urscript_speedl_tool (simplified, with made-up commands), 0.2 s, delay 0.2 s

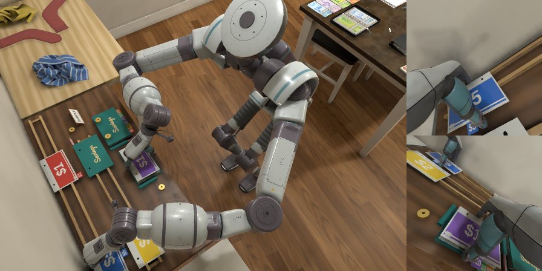R -255 1186 647, -3 100 1, -82 -2 -57, 69, tips 22 -3 153, 21 117 155, 9 56 79. L -344 1195 265, -1 100 -1, 85 1 52, 73, tips 21 7 153, 21 -119 156, 9 -54 92. Camera 1218, 1 83 55, 100 -1 0

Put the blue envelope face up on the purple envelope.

right: speedl(in_tool([0.004, 0.001, 0.017, 0.00, 0.00, 0.00]), a=5)
right: rq_move(103)
right: set_thumb([0.000, -0.006, -0.002])
right: set_index([-0.001, 0.005, -0.002])
right: set_middle([0.000, 0.000, 0.000])
left: speedl(in_tool([-0.001, 0.001, 0.000, 0.00, 0.00, 0.00]), a=5)
left: rq_move(139)
left: set_thumb([0.000, -0.026, 0.013])
left: set_index([0.001, 0.008, 0.013])
left: set_middle([0.000, 0.000, -0.021])
